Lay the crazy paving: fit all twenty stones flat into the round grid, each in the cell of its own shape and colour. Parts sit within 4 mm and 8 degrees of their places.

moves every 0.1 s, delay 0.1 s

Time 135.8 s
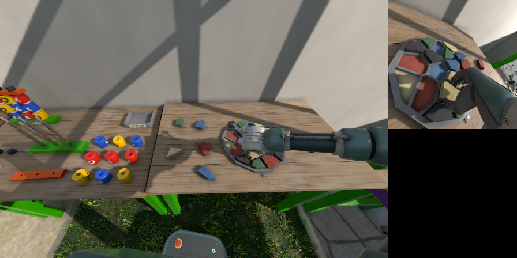C548 R566627332500600500579500562038t515521624i523574626m506573625r490543555l478542551e611544277

Rt501505500m500498500r500498507l500499504
Rt500502500i500499500m500499500r500501500l500501500
R499500499t500499500i500501500m500501500r500502493l500501497
R499497499t500498500i500502500l500501498
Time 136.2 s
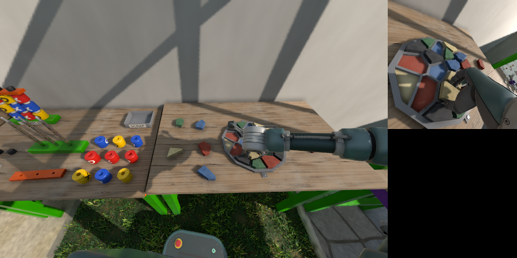C548 R566627332500600500579500562038t515521625i523574626m506573625r490542560l478541554e611544277

R499494499t500500499i500499500m500499500l500501499
R498488499t500499500i499500500m500501500l500501499
R496484498t500496500i500503500m500504500r500499502l501499500e499490498
R489484495t500494500i500505500m500505500r500499504l501498503
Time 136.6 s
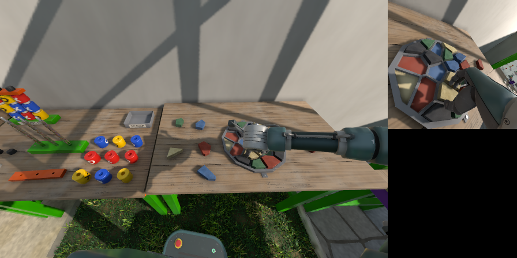C548 R566624332500600500579500562039t515520624i523575626m506574625r490542556l478542552e611542276

R479487491500499500500t500496500i501503500r500497505l500499503
R464492484500497500500r500499506l500499504
R452497479500497500500l501499504
R442499475500497500500r500501503e467500537
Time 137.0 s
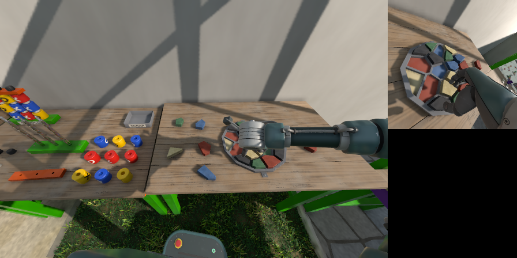C548 R555619327500600500577500564048t515515624i524578626m506578625r490540562l478540556e605540284

R438500474500496500500r500500502e458500541
R437501473500496500500r500500502l500500501e451504541
R440503473499496500500l500500501e446508538
R448507476499497500500
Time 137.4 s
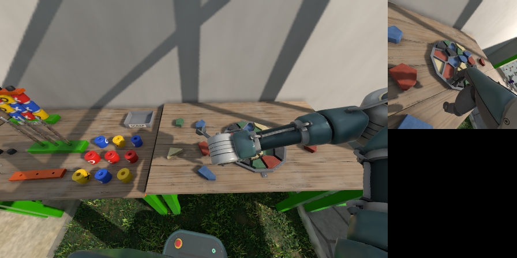C548 R530619316500600500574500567048t515515624i524578626m506578625r490540565l479539559e584541301

R457511481500497500500
R472512488
R486510493
R495505497
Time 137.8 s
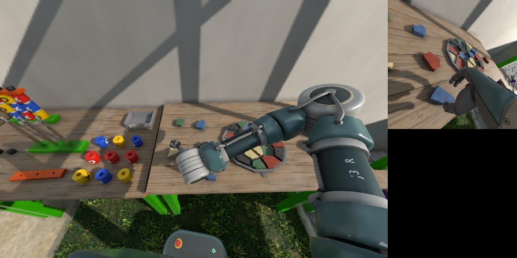C548 R516624309500600500572500570048t515515624i524578626m506578625r490540566l479539559e571548308

hold
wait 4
R499500500
hold
hold
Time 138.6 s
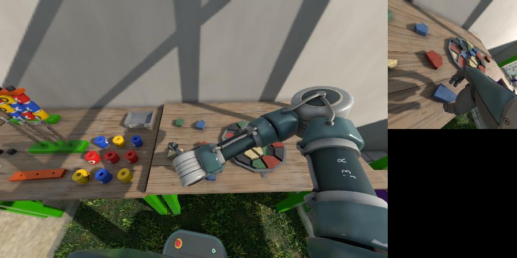C548 R515625309500600500572500570048t515515624i524578626m506578625r490540566l479539559e571548308

hold
R499504500
R499508500500499500500t500502500i500498500m500498500
R499511500t500505500i500497500
R499510500t500502500
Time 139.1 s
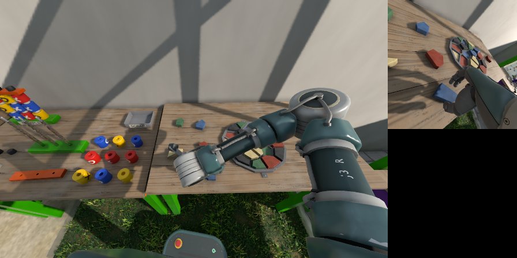C548 R515628310500600500571500570045t515517624i524577626m506577625r490540566l479539559e570550308

R499508499t500505499i500496499m500498499
R499505499t501512498i499493499m500494499r500500498l500500498
R499503499t500504500i500494500m500496500r500500501l501500500
Rt500497501i500496500m500497501r500500501l500500501
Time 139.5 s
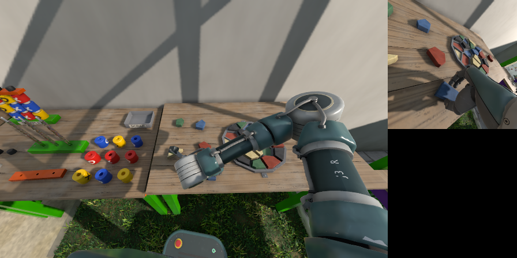C548 R515631310500600500571500570034t515523624i523572625m506572624r490540565l479539558e570552308

Ri500501500m500497501
Rm500496500
Rt500507499i500496499m500498499
R499500499t501519496i499489498m500494498r500500497l501500498
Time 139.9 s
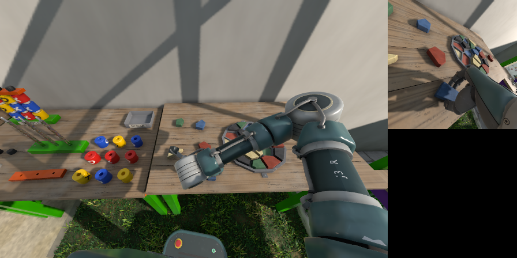C548 R515631310500600500571500570035t515520625i524571625m506569625r490540566l478539560e570552308

Rt503529491i499485496m500489495
Rt503530490i498485496m500486495r500500497l501500497
R499497500t503530490i498483496m499486495r500500497l501500497
R499493500r500500497
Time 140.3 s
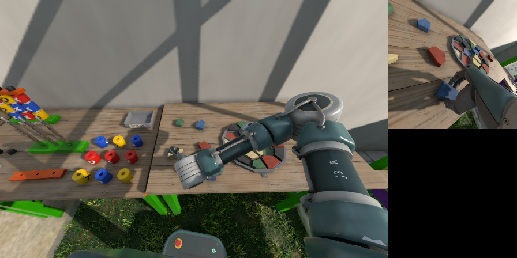C548 R515631310500600500571500570030t515524624i524569625m506569625r490540562l479539557e570552308

R499486500r500500497l500500498e503487499
R500480499t503528491i498484495m500487495r500500497l500500498
R504476504500496499500t503525492i499486496m500489496l500500498
R511476511500491499500t503523493i499487496r500501497l500501498
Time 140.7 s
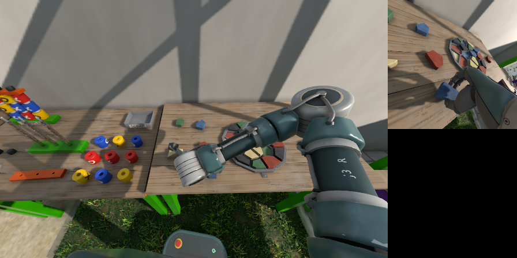C548 R516623310500600500570500572030t515524624i524569625m506569625r491540559l479539554e572546307

R522480523500483500500t502522494i499488497m500490497l500501498
R533487535500475501500t502521494m500491497
R542493544500468501500i498489497r499501499l500501499e569483450
R547497548500464500500t502520495e566490443
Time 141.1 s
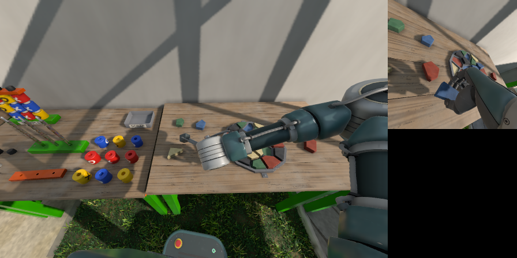C548 R528618324500600499542501591030t515523624i524569625m506569625r490541557l479541552e594537293

R548498550500462500500r499501499l500501499e555496443
R548499550500462500500t502521494i499488497r500502499e541500451
R544499546501466500500t503523494e524495466
R536499537501473501500e510493482
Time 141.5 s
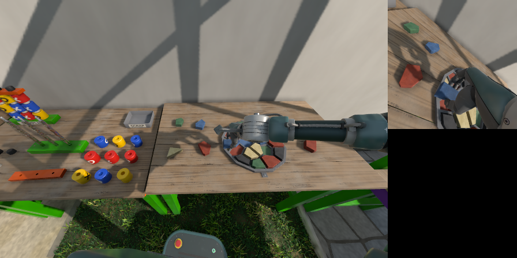C548 R547617344501600498491502600031t515523624i524569625m506569625r490543556l478542551e610535275

R528499530501478501500t503524493i499487496m500489496e503492492
R525499527501480500500e499494499
R525500526501481500500e500504502
R524500526501481500500e504520502
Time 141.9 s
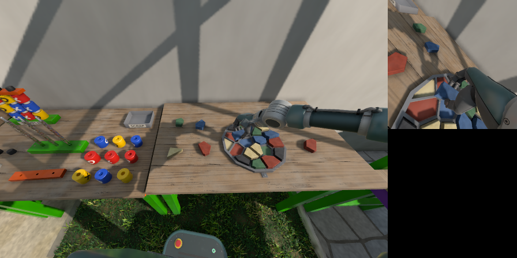C548 R559617357500600499462501593030t515523624i524569625m507569625r490543556l478542551e611533273

R524502525501481500500e506534503
R523502524501481500500e504539505
R525504525501480500500e498538511
R527507528500478500500e489537520
